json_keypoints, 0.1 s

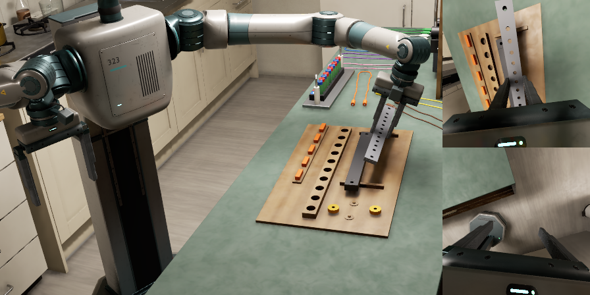R 456 -393 268, 0 0 -100, 0 -100 0, 128. L 608 502 99, -27 -17 -95, 82 48 -32, 36. Base. Camera 1668 -799 960, -73 50 -47, 61 78 -11
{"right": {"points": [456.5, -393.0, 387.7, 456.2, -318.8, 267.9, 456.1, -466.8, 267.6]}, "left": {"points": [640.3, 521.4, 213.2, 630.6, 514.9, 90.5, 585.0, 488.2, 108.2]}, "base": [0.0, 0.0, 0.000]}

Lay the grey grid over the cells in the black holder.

{"right": {"points": [456.4, -392.6, 387.8, 456.1, -318.5, 267.9, 456.1, -466.5, 267.8]}, "left": {"points": [572.3, 556.8, 231.7, 552.0, 544.5, 113.6, 534.7, 534.7, 119.4]}, "base": [0.0, 0.0, -0.001]}
